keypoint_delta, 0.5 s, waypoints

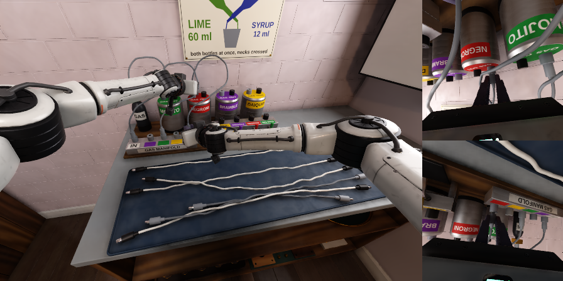R -93 379 535, -42 41 81, -89 0 -46, 16. L -85 267 676, 20 41 89, -98 0 21, 16. Base. Camera 472, 0 64 77, 100 0 0

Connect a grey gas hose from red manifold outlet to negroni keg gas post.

R501528501488517485517516500 L501500500515500496484500503 B500500500
